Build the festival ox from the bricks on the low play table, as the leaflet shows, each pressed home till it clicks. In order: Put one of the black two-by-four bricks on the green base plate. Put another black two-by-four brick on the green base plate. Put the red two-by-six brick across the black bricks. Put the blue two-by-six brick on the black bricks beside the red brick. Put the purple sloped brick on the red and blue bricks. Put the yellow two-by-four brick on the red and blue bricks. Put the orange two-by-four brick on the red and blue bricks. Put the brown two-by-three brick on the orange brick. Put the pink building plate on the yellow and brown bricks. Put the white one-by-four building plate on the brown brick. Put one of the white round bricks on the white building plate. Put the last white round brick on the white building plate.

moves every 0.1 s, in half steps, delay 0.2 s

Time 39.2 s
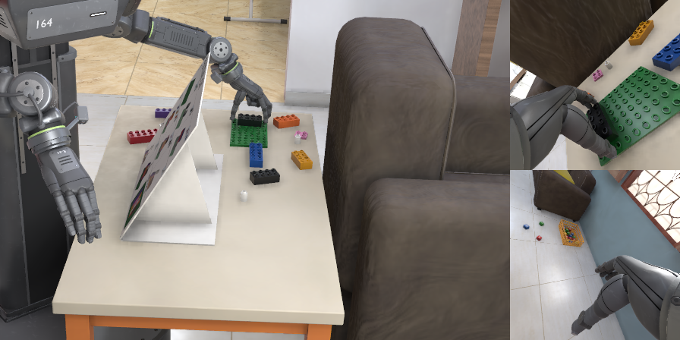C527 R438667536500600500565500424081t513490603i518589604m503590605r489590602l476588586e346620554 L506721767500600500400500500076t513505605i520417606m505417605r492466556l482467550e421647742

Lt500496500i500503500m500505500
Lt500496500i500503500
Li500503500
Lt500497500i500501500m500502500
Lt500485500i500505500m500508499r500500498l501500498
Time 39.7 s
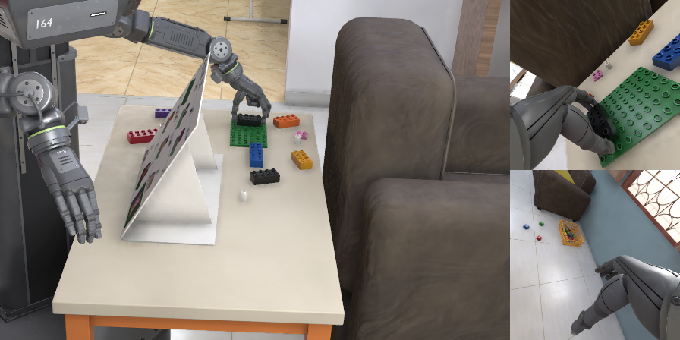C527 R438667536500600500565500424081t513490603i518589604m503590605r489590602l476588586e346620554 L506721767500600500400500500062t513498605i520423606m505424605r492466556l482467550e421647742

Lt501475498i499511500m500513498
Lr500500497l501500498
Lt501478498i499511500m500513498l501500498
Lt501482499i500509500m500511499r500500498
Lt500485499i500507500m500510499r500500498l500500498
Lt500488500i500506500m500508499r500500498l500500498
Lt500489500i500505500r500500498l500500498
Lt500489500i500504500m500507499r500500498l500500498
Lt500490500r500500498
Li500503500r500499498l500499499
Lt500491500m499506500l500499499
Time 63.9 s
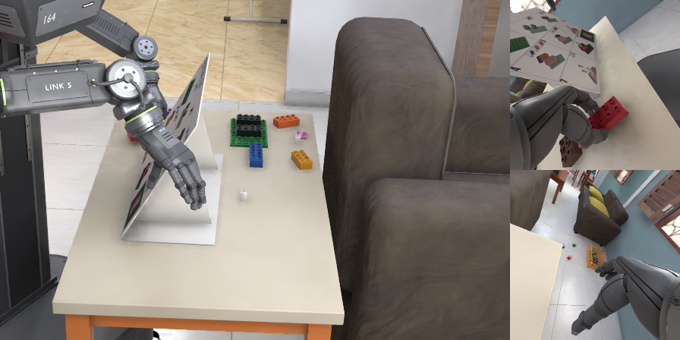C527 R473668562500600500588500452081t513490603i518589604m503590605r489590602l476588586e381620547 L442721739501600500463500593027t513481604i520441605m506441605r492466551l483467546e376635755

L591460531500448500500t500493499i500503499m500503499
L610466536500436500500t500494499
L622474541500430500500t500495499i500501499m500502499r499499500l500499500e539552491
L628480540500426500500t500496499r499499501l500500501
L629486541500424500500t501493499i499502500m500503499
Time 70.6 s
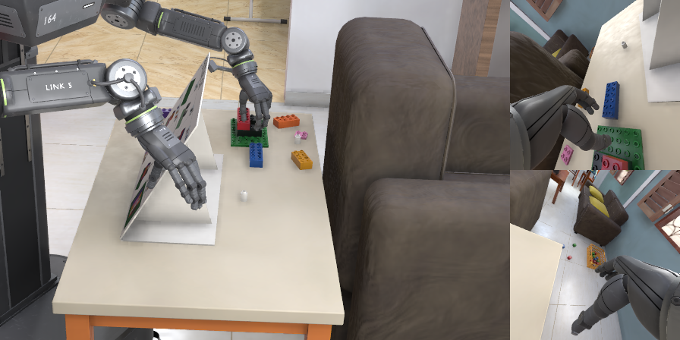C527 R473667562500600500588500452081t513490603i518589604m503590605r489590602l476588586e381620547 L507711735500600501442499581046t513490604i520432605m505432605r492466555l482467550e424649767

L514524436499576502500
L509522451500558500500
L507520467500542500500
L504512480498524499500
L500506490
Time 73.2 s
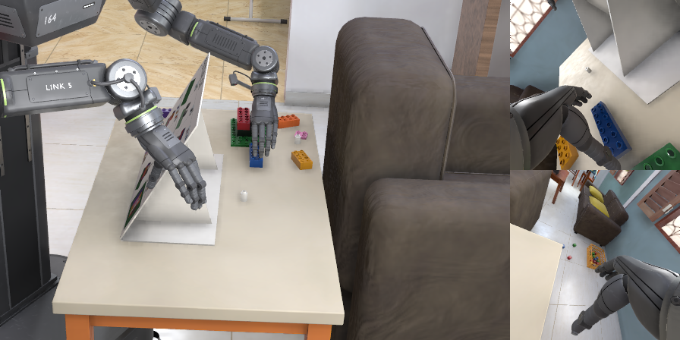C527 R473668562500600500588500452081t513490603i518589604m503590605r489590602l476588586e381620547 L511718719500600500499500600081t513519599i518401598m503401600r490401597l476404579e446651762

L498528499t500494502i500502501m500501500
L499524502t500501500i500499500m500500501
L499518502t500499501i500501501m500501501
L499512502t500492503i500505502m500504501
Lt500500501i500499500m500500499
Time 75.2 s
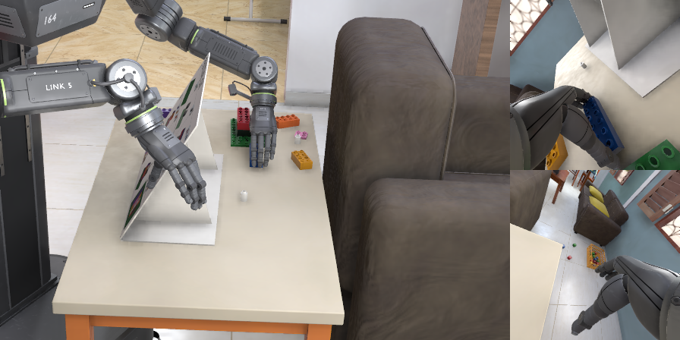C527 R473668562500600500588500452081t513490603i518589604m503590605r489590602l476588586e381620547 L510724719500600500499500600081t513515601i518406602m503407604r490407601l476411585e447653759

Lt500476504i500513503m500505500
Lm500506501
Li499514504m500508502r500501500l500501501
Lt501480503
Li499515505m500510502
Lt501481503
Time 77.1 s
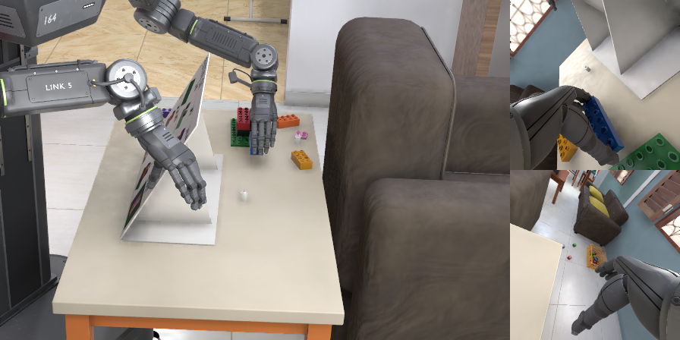C527 R473668562500600500588500452081t513490603i518589604m503590605r489590602l476588586e381620547 L510716724500600500498500600081t513512602i517407602m503408604r490412602l476414587e445650763

L498460635t499482503i499513504e502430554
L500476635t499485503i499512504e510436542
L499490624t499487502m500508501e516450528
L500504598t499490502i500510503m500506501e523462516
L498516571t499495501i500508503m501504501e522478505
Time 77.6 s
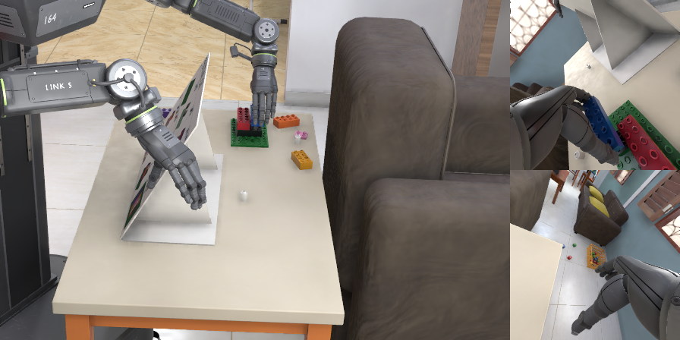C527 R473668562500600500588500453081t513490603i518589604m503590605r489590602l476588586e381620547 L510708748499600499498501600081t513511603i517406602m503407604r490412602l476414587e445637774

L500518544t499497500i500507502
L499512523t499498500i500506502m500504501
Lt499499500i500505502m500503501
Lt499495501i500508503m500505501
L497500500t499488503i500511504m500506501
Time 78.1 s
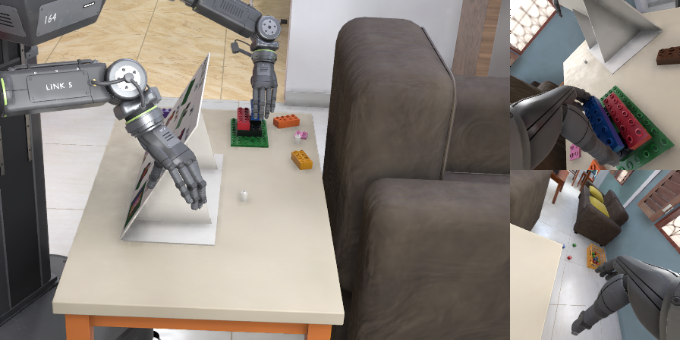C527 R473668562500600500588500452081t513490603i518589604m503590605r489590602l476588586e381620547 L511711759499600499498501600081t513512602i518406601m504407604r490412602l476414587e449633775

Lt500484503i499512504m500507501
Lt500485503
Lt500486503
Lt500488502
L497504500t500489502i500511503
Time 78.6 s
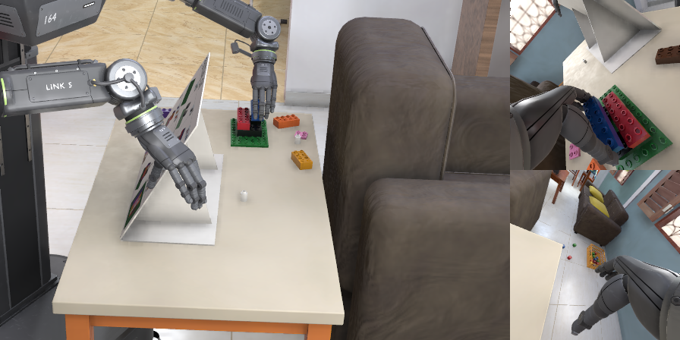C527 R473668562500600500588500452081t513490603i518589604m503590605r489590602l476588586e381620547 L511711759499600500498500600081t512512602i518406602m503407604r490412602l476414587e449633775

L497508500i500510503
L497516500t499491502
L497522500t499493501i500509503m500505501
L496522499t499496501i500507503m500504501
L494520501t499498500i500506502
L496514499i499508503m500505501
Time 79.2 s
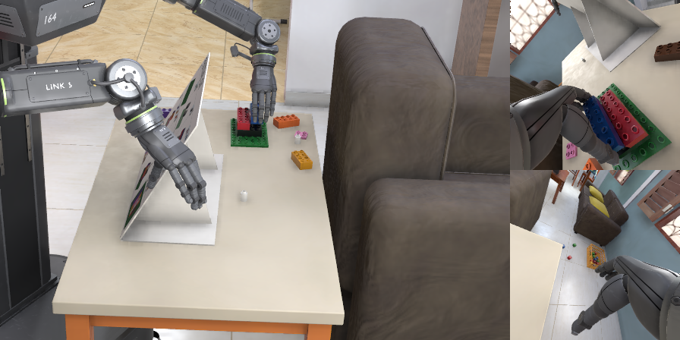C527 R473668562500600500588500452081t513490603i518589604m503590605r489590602l476588586e381620547 L510714760499600500497500600081t513511603i518406601m504406604r490412602l476414587e449634774

L497510500t499491502i499510503m500506501
L497506500t500487503i499511503m500506501
Lt500486503m500506501
Lt500485503m500506501
Lt500484503i500511503m500507501
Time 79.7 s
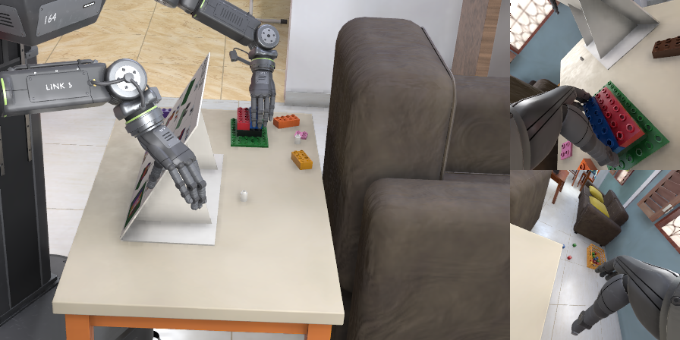C527 R473668562500600500588500452081t513490603i518589604m503590605r489590602l476588586e381620547 L510717760499600500498500600081t513513602i517407602m503408604r490412602l476414587e450637773

Lt500484503i500512504
hold
Lt500480503i500515504m500509501
Lt500471503i500520505m500511502
L498500499t500470503m500512502
Lt500470503i499520505
L498502499i499521505
L498506499
L498510499
L498516499
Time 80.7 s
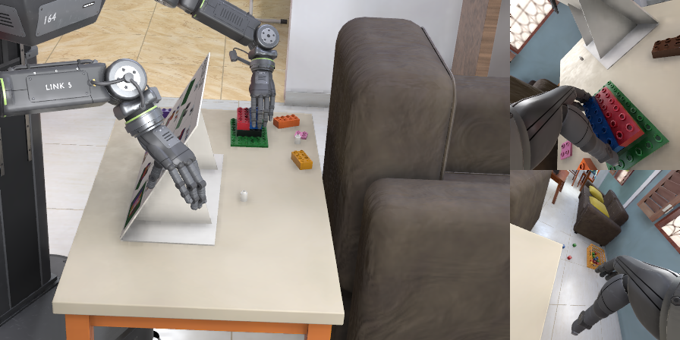C527 R473668562500600500588500453081t513490603i518589604m503590605r489590602l476588586e381620547 L510717760499600500498500600081t512511603i518407602m503407604r490412602l476414587e450637773

L498522499
L498526499
L498528499t501466502i500519505m500510501
L497526500
L496524499
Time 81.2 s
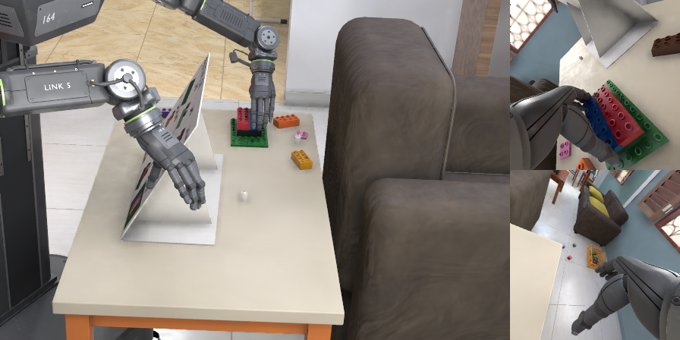C527 R473668562500600500588500453081t513490603i518589604m503590605r489590602l476588586e382620547 L510718760500600500498500600081t513512603i518406602m504407604r490412602l476414587e451638772

hold
hold
L497510497t500483503i500510503m500505501
L497500497t499500500i500500501m500500501
L497498497t500501500i500499500m500499500r500499500l500499500
L497496497t500501500i500500499m500499499r500498500l500498499
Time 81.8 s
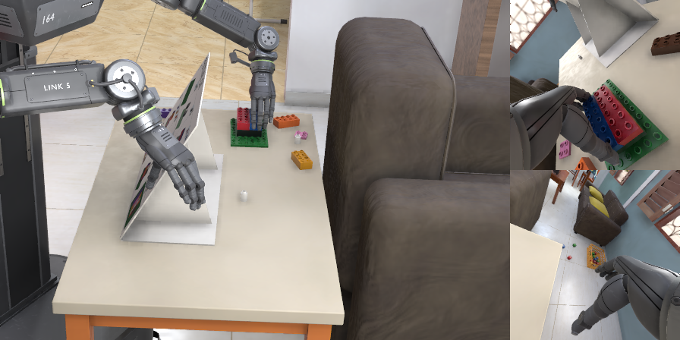C527 R473668562500600500588500452081t513490603i518589604m503590605r489590602l476588586e381620547 L510718760500600501498499600081t513511603i518405601m504406603r490412602l476414587e451638771

Lt501500500i500500499m500498498r500497499
L497494500t500499500i500497498m500497498r500497499l500497498
L497486500t500506496i500492493m500492494r500492496l500491493
L496478502t500510493i500492492r500492496
L490468502500494500500t498507495i500494494m500496497r500493495
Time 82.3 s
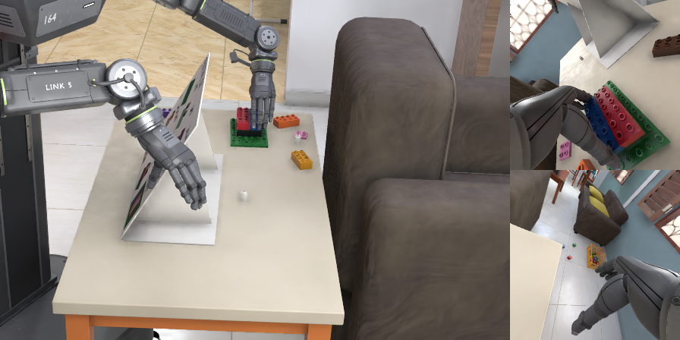C527 R473667562500600500588500452081t513490603i518589604m503590605r489590602l476588586e381620547 L510717759499600500498500600081t513515601i518403601m504403601r490409601l476412586e450637772

L481462505500488500500t500502498i500499499m500501500r500495497l500495496
L461460509500472500500t500498501i500503503m500502502r500497498l499495496e439462540
L442462517500456500500i500505504l500497497
L420468522500440500500l500499499
L405474528498428499500e341486517
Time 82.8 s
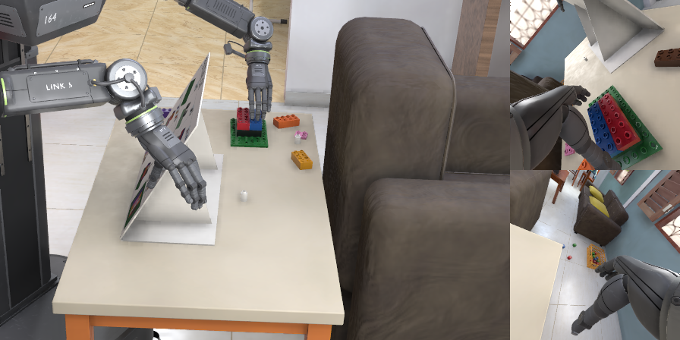C527 R474668562500600500588500453081t513490603i518589604m503590605r489590602l476588586e381620547 L506711760499600500488500599081t513522597i518398596m504399598r490399596l476403579e444633777

L395482533500420497500e317512487
L391488538501416498500e309534455
L389496538501414498500e315548426
L389504538500414500500e328556397
L387510537500414500500e346558376
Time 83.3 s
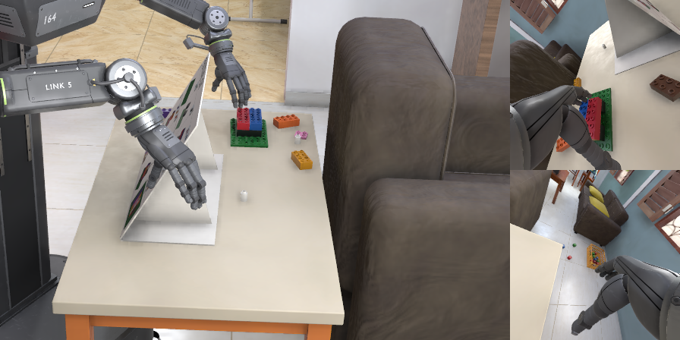C527 R473667562500600500588500452081t513490603i518589604m503590605r489590602l476588586e381620547 L488707766500600500442500582081t513521597i518400598m504399599r490399596l476403578e414631779

L387516534500414500500e366542374
L388522532502414501500e383524381
L391526532502416501500
L401530530502424501500e422498410
L414532525500434500500e440484438
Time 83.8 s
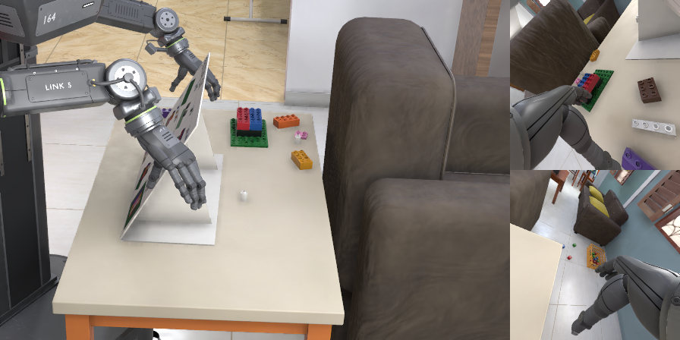C527 R473668562500600500588500452081t513490603i518589604m503590605r489590602l476588586e381620547 L466710773500600500406500535081t513521597i518400598m504399599r490399596l476403578e384640757

L435534519500450500500e460478467
L453532513500466500500e476478491
L475524508e489484501
L486514504
hold
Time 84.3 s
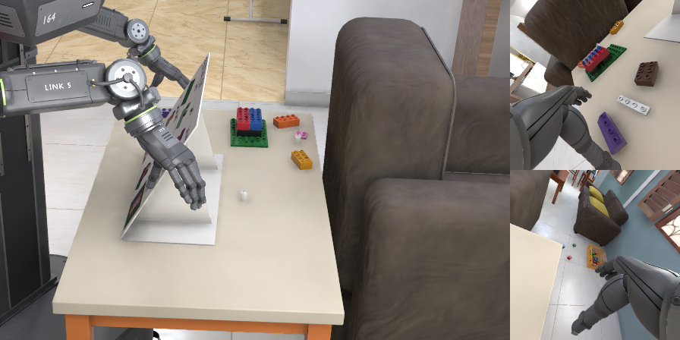C527 R473667562500600500588500452081t513490603i518589604m503590605r489590602l476588586e381620547 L451716777500600500400500497081t513521597i518400598m504399599r490399596l476403578e372638746

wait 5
L502500501
hold
hold
hold
hold
Lt500499501i500501501m500501500r500502501
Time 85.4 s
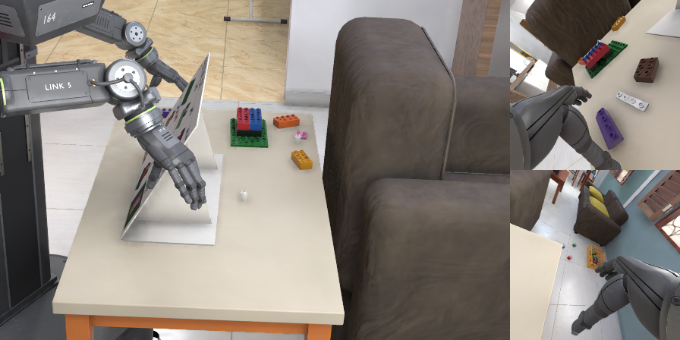C527 R473668562500600500588500452081t513490603i518589604m503590605r489590602l476588586e381620547 L451717778500600500400500495081t513521597i518400598m504399599r490399596l476403578e372637746

Lt500496503i501504503m500504502r499516503l500507505
Lt502493504i502509505m501507504r500552494l502533511
Lt502491505i502510506m501509506r502561471l505558496
Li501506503m501507504r503543458l505553469
Lt499496502r502515469l504529464
Lr501503486l501505478
Ll501500494
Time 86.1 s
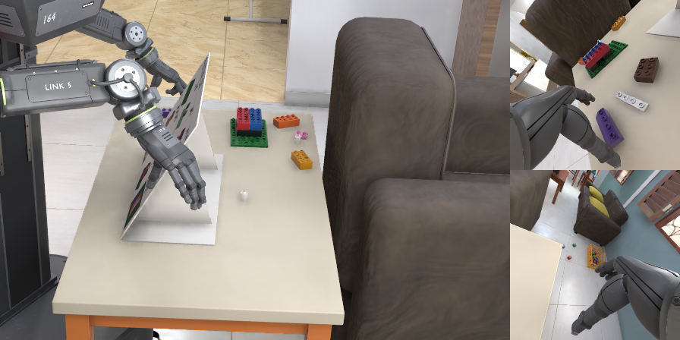C527 R473667562500600500588500452081t513490603i518589604m503590605r489590602l476588586e381620547 L451717778500600500400500495081t514513603i520410604m505408605r491464570l481462575e372637746

L500504500t499497501i500507501m500504500r500500498l500500496
L500522500500498500500t499491501i500513501m500509500l500500497
L501540498t500488501i500508501m500513500
L501542498t500489500i500506500m500511500
L500534500500498500500t500495500i500504500m500505500
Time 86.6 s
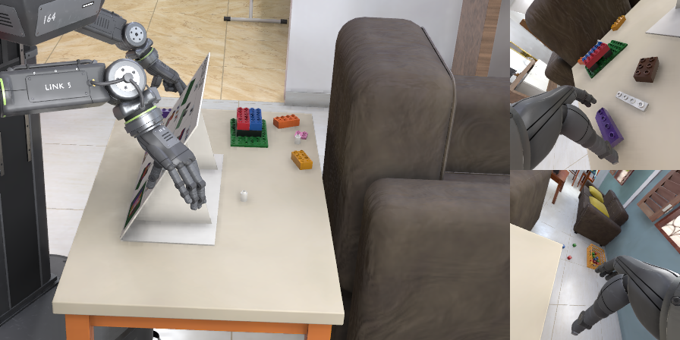C527 R473667562500600500588500452081t513490603i518589604m503590605r489590602l476588586e381620547 L451718778500600500400500495079t513508604i520418605m505414605r492466556l482467551e372638746

Lt500497500i500502500m500502500
Lt500491500i500504500m500505500r500500498l500500499
Lt501485501i500506501m500507500l501500498
Lt501488501m500506500r500500497
Lt500490500l501500498
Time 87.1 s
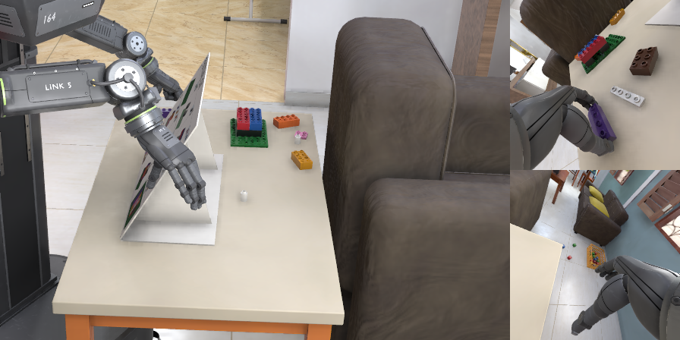C527 R473668562500600500588500452081t513490603i518589604m503590605r489590602l476588586e381620547 L451724778500600500400500494061t513498604i520424605m505424605r492466555l482467550e374641745

Lt500488500i499506500m500507500r500500498l501500498
L502502501t501483499i499509500m500509499r500500498l500500498
L506494499t501484499r500500498l500500498
L514484499t501485499i500507500m500508499r500500498l500500498
L527476496t501486500m500507500r500500498
L543468492t500488500i500506500m500506500r500500498l500499498
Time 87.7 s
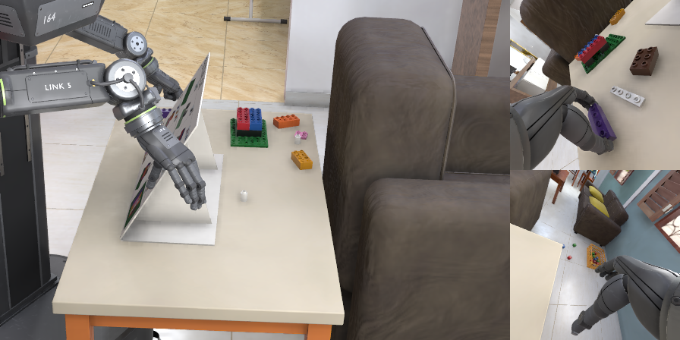C527 R473668562500600500588500452081t513490603i518589604m503590605r489590602l476588586e381620547 L451724778500600500400500494059t513497605i520425606m505425605r492466551l482467546e375641746

L567462485500502500500t500490500i499505500m500505500r500499498
L593456481t500491500i499504500m500504499
L622452474t500492500l500499500
L645450472502502501500i500504500r499499500e582558520
L659452468502504501500t500493500i500503500m500504500
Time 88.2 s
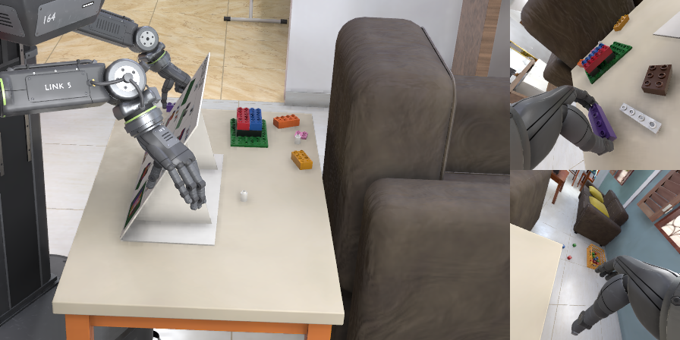C527 R473667562500600500588500452081t513490603i518589604m503590605r489590602l476588586e381620547 L461718775500600500400500494060t513497604i520425605m505425605r492466548l482466544e377643747

L663456468m500503500r500500501l500500501e617554534
L655464469e618538543
L637478473501502498500t501494500r500500501e613528536
L605494480i500503500r500500501l501501501
L571506486m500503500r500500501
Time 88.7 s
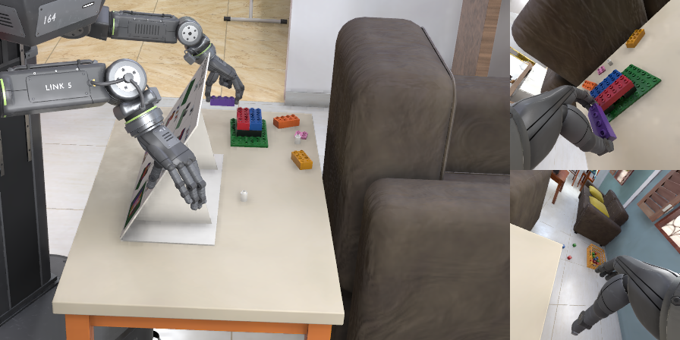C527 R473668562500600500588500452081t513490603i518589604m503590605r489590602l476588586e381620547 L491709769499600500400499496060t513497604i520425605m505425605r492465549l482465545e397653753

L540510492t500495500i500502500m500502500r500500502l500501501
Lt500496500l500500501
Ll500500502
Lt499497501i500501500r500501502
hold
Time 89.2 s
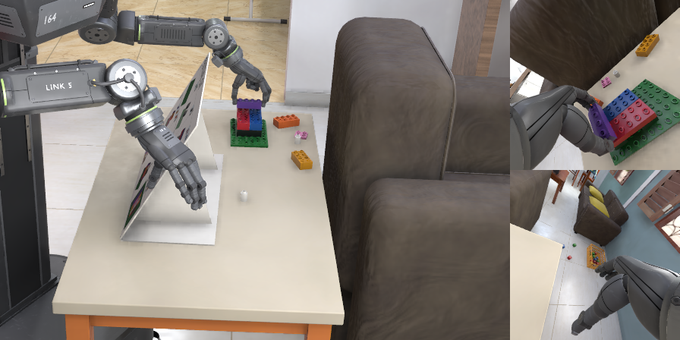C527 R473668562500600500588500452081t513490603i518589604m503590605r489590602l476588586e381620547 L506709766499600501400499497061t513498604i520425605m505425605r492465551l482466546e410656756

Lm500501500l500500501
Lt501492500i500503500m500503500
Lt501487500i500506501m500506500r500499499l500500499
L497498500t501483499i499508500m500508499r500500498l501500498
Lt501486499r500500498
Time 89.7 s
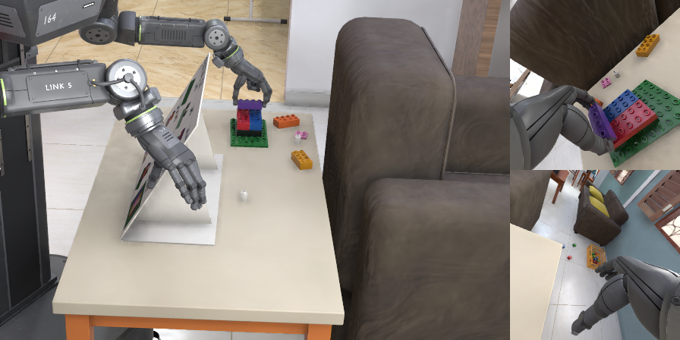C527 R473668562500600500588500452081t513490603i518589604m503590605r489590602l476588586e381620547 L506710766500600501400500497061t513498605i520425605m505424605r492466553l482466548e410656756

Lt500487500i499507500m500507499r500500498l501499498
Lt500489500i500505500m500505499r500500498
Lt500492500i500504500m500504500r500500498l500500498
Lt500493500i500503500m500503500r500499499l500500499
Lt500495500i500502500m500503500
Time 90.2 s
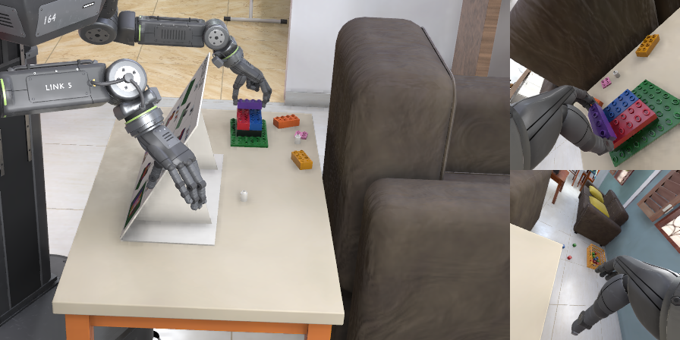C527 R473668562500600500588500452081t513490603i518589604m503590605r489590602l476588586e381620547 L506709766500600501400500497060t513497604i520425605m505425605r492466550l482466545e410656756

Lm500502500r500499501l500500501
L497502500t500496500i500502500r500500502l500501502
L497508500r500501503l500501503
L497512500
L498512499t501496501
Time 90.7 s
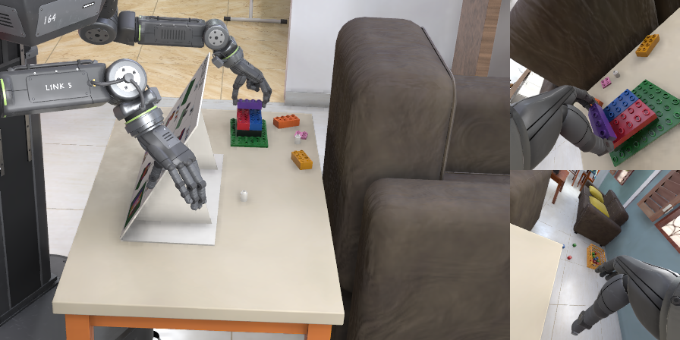C527 R473668562500600500588500452081t513490603i518589604m503590605r489590602l476588586e381620547 L506710766500600501400500497061t513498604i520425605m505425605r492465551l482466546e410656756

L498508499t501497501i500501501r500500501l500500501
Li500501500m500501500
Lt500493500i500503500m500503500
Lt500488500i499505500m500505500r500500499l500500499
Lt500483499i499508500m500508499r500500498l501500498
Lt500485499
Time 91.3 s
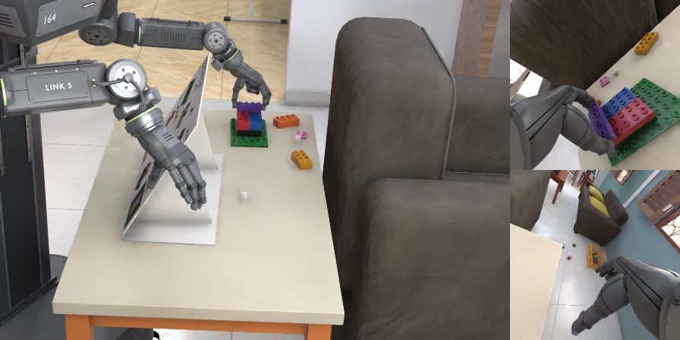C527 R473668562500600500588500452081t513490603i518589604m503590605r489590602l476588586e381620547 L506712766500600501400500497060t513497605i520425605m505425605r492466552l482467547e410657755

L499500502t500488500i500506500m500506499r500500498l501499498
Lt501480499i500510500m500510499r500500498
L500498503t502468496i499516500m500515498
Lt502464494i499518499m500517497r499499498l500500498
L500498503t502464493m499518497
L499500502
L499506502r500499499l500499499
L497512500
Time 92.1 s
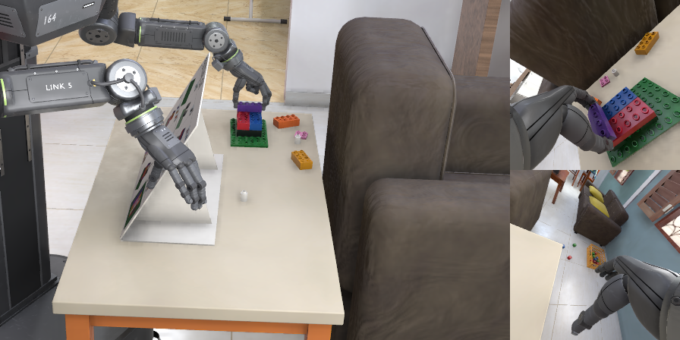C527 R473668562500600500588500452081t513490603i518589604m503590605r489590602l476588586e381620547 L506712766500600501400500497058t513496605i520426605m505425605r491465548l482466544e410657755

L497518500
L499522502
L499528502
L499528502
hold
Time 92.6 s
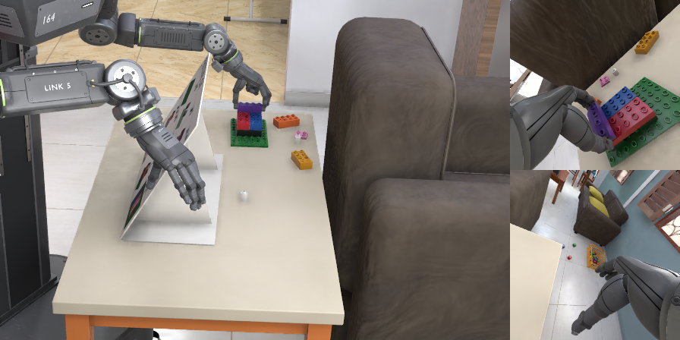C527 R473668562500600500588500452081t513490603i518589604m503590605r489590602l476588586e381620547 L506712766500600501400500497058t513496605i520426605m505426605r492464548l482465543e411657755

hold
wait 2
L496522505
L498524506
L496524507
L498524509500500503500
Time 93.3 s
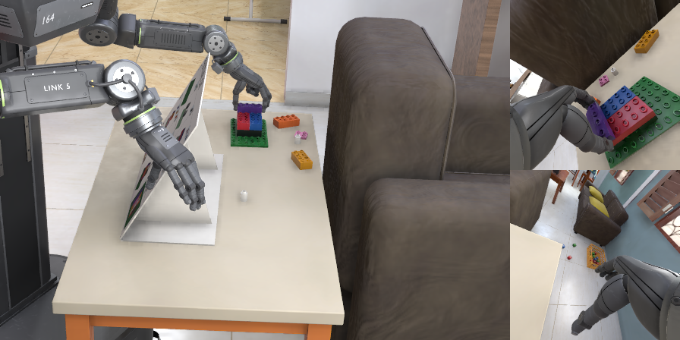C527 R473668562500600500588500452081t513490603i518589604m503590605r489590602l476588586e382620547 L506713766501600501400501497058t513496604i520426605m505426604r492464548l482465543e411657755

hold
L496520507
hold
hold
hold
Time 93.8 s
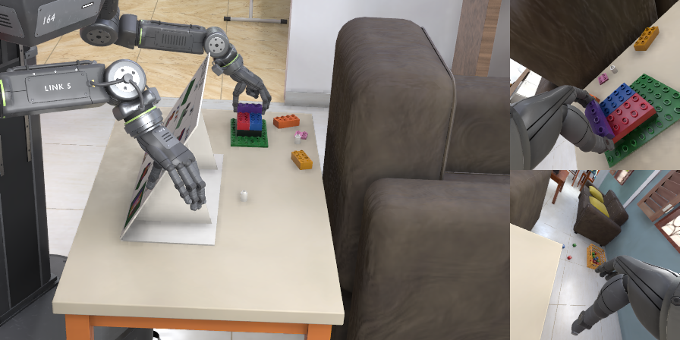C527 R473668562500600500588500453081t513490603i518589604m503590605r489590602l476588586e382620547 L506715767500600501400500497058t514496604i521426605m505426605r492464548l482465543e411657755

hold
L497506503t500481499i499509500m500509499
L497500503t499500500i500501500m500501500
L497498503t500501500i500499500m500499500
L497496503t500501500i500499500m500499500
L499486502500496500500t500501500i500498500m500498500
L497474500500492500500t500502500i500497500m500498500
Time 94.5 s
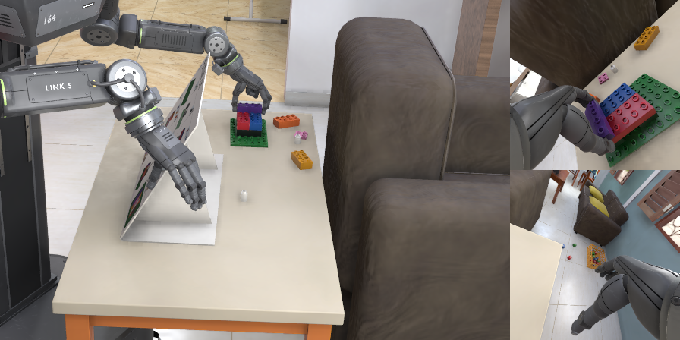C527 R473668562500600500588500453081t513490603i518589604m503590605r489590602l476588586e381620547 L506715767499600501400499497062t514499604i521424605m505424605r492464548l482465543e411657755

L497464503500484500500t499508500i499492500m500492500r500500501l500500502
L496460505500478500500t499506500i499495500m500494500r500503503l500501503
L498466506499470502500t499502500r500502505l500502505
L498476506499468502500
L498486506500474500500r500500503l500500502
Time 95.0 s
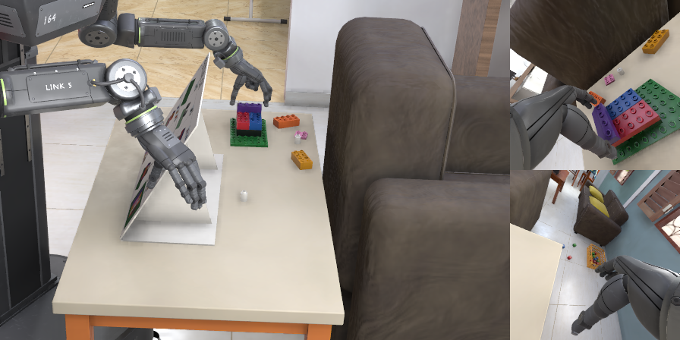C527 R473668562500600500588500453081t513490603i518589604m503590605r489590602l476588586e381620547 L506709768499600501401499488076t513506604i520417605m505417605r492466550l482466545e410658754

L497492503l500500501
Lr500500502l500500501
L499498502500498500500l501501502
Ll501500501
Lr500500501
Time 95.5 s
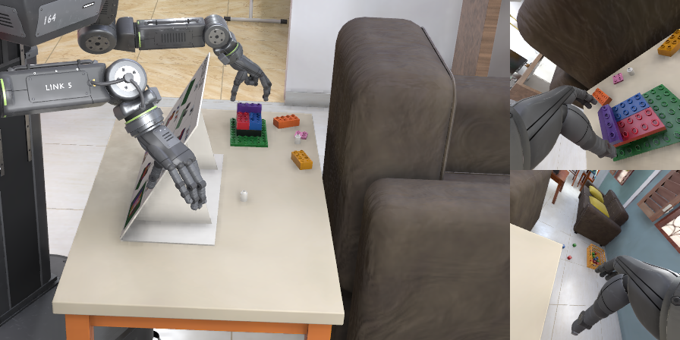C527 R473668562500600500588500452081t513490603i518589604m503590605r489590602l476588586e381620547 L505707768499600501403499475074t513504605i520418605m505417605r492467555l482467550e410660750

Lt500497500i500503500m500504500
Lt500492500i500509500m500509500
Lt500488500i500512500m500513500
Lt500489500i500512500m500513501
Lt500489500i500512500m500512500
Lt500489500i500512500m500512500
Lt500490500i500511500m500511500
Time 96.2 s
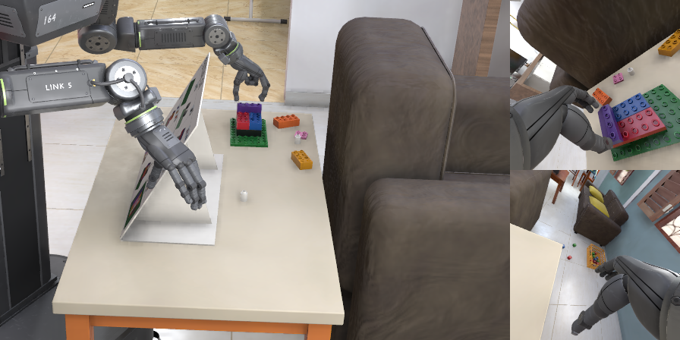C527 R473668562500600500588500452081t513490603i518589604m503590605r489590602l476588586e381620547 L505707768499600501403499475050t513493605i520430605m505430605r492467555l482467550e410660750

Lt500490500i500505500m500505500
Lt500497500i500504500m500504500
Lt500496500
Lt500496499i499503499m500503499
Lt500498500i499500500m500501500
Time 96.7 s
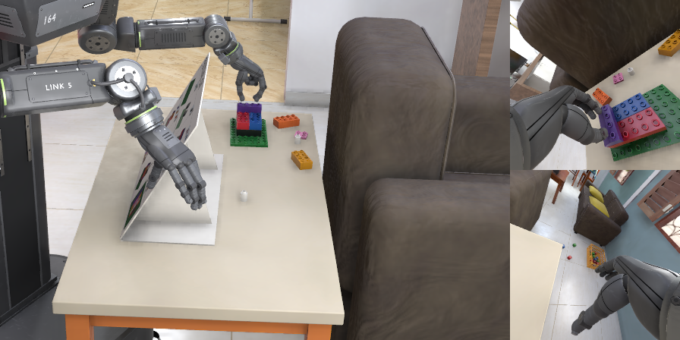C527 R473668562500600500588500452081t513490603i518589604m503590605r489590602l476588586e381620547 L505707768499600501403499475023t513479605i520444605m505443605r492467555l482467550e410660750

L497500500i500499500
Lm500499500
Lm500499500
L499500502
hold
L499500502
L499500502
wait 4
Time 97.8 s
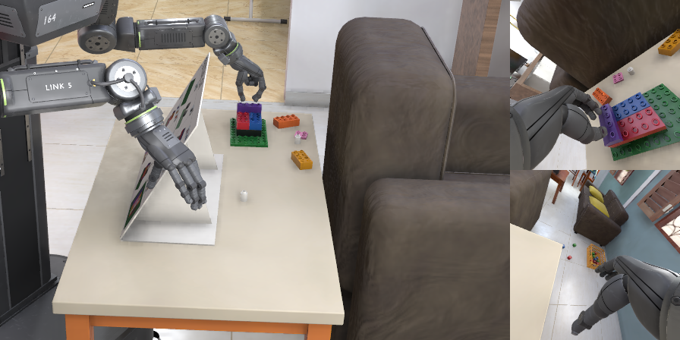C527 R473668562500600500588500452081t513490603i518589604m503590605r489590602l476588586e381620547 L505707768499600501403499475020t513477605i520445605m505445605r492467555l482467550e410660750

hold
L499500502
hold
L497502500
L497504500
L497506500
L499508502
L500510500
L500512500
L498516499t500499500
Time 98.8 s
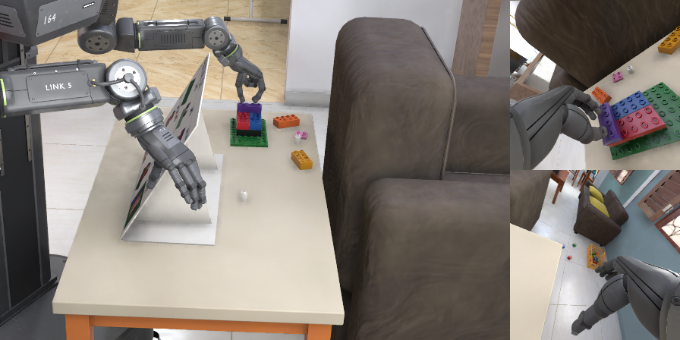C527 R473668562500600500588500452081t513490603i518589604m503590605r489590602l476588586e381620547 L505708769499600501403499475020t513477605i520445605m505445605r492467555l482467550e410660750

L497522500
L497526500
L499528502t501499500
L499528502i500501500
hold
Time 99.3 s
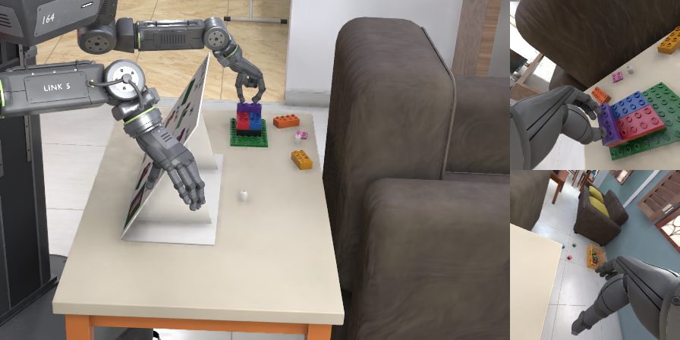C527 R473668562500600500588500453081t513490603i518589604m503590605r489590602l476588586e381620547 L505708768499600501403499475020t512477605i520445605m505445605r492467555l482467550e410660750

L496528502t502498500i500500501
hold
L496528502t502495499m500501499
Lt502491498i500502499m500504499r500500498l500500498
Lm500503499
Lr500500497l500500498
L500524503i500501500l500500498
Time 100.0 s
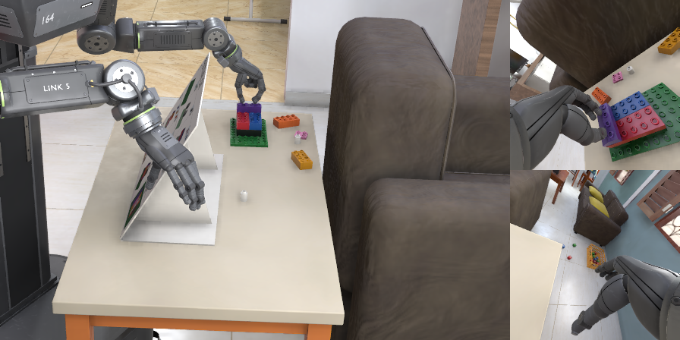C527 R473668562500600500588500452081t513490603i518589604m503590605r489590602l476588586e382620547 L505708768500600501403500475020t511478604i520445605m505446604r492467555l482467549e410661749

L499524504r500500498
Lr500500498l500500498
L499524507r500499498l500499498
L499526507
L499526507
L499526507
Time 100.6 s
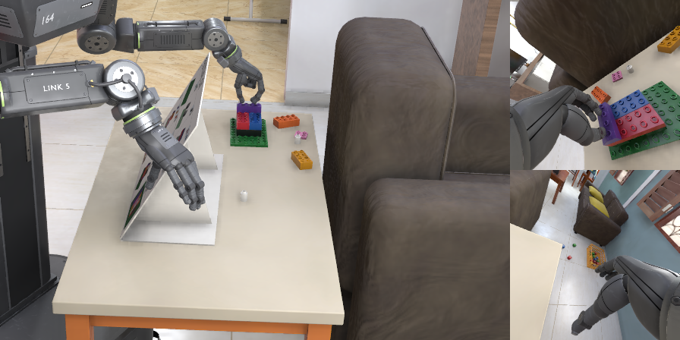C527 R473668562500600500588500452081t513490603i518589604m503590605r489590602l476588586e382620547 L505709769499600501403499475017t511477604i520446604m505448604r492466550l482466545e410660750

Lt501491498i500501500m500501500r500499499
Lr500499498l500499499
hold
Lt501493499
Lr500499499
